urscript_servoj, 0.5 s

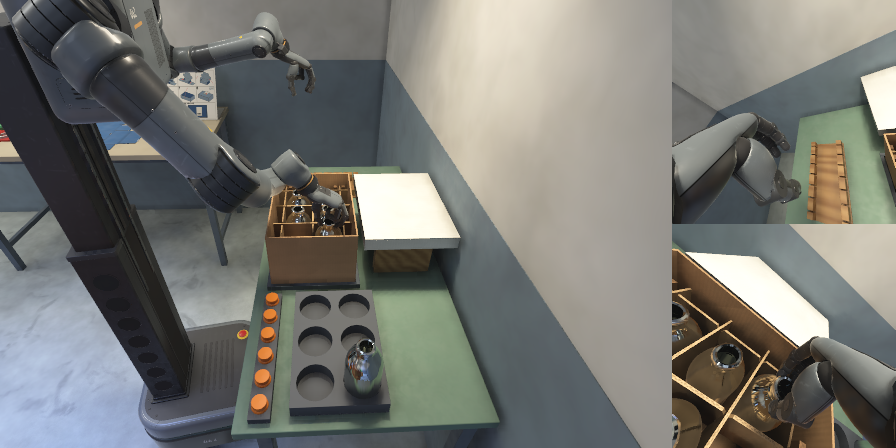R joints 38 27 -88 85 2 -67 105, 495 -20 190, -1 -1 -100, 99 -16 -1, 31, tips 17 21 123, 25 68 125, 6 69 125, -14 43 57. L joints -11 50 0 129 23 -80 50, 479 401 452, 1 0 -100, -90 -43 -1, 44, tips 17 -16 124, 26 -77 124, 6 -77 125, -13 -40 66. Torso joints 914. Base. Camera 332 -850 832, 17 77 -61, 98 -21 1
servoj([0.6596, 0.4678, -1.5409, 1.4761, 0.0367, -1.1731, 1.8267]) # right
rq_move(174) # right
set_thumb([0.017, 0.021, 0.123]) # right
set_index([0.025, 0.068, 0.125]) # right
set_middle([0.006, 0.069, 0.125]) # right
set_ring([-0.014, 0.043, 0.057]) # right
servoj([-0.1975, 0.8782, 0.0061, 2.2447, 0.3972, -1.4000, 0.8804]) # left
rq_move(138) # left
set_thumb([0.017, -0.016, 0.124]) # left
set_index([0.026, -0.077, 0.124]) # left
set_middle([0.006, -0.077, 0.125]) # left
set_ring([-0.013, -0.040, 0.066]) # left
set_torso([0.914])
set_base([0.000, 0.000, 0.0000])

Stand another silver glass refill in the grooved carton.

servoj([0.6415, 0.4323, -1.5527, 1.3940, 0.0113, -1.1238, 1.8462]) # right
rq_move(213) # right
set_thumb([0.019, 0.044, 0.117]) # right
set_index([0.024, 0.057, 0.122]) # right
set_middle([0.006, 0.056, 0.120]) # right
set_ring([-0.013, 0.043, 0.057]) # right
servoj([-0.1951, 0.8783, 0.0046, 2.2425, 0.3980, -1.4003, 0.8803]) # left
rq_move(136) # left
set_index([0.027, -0.077, 0.124]) # left
set_middle([0.006, -0.078, 0.124]) # left
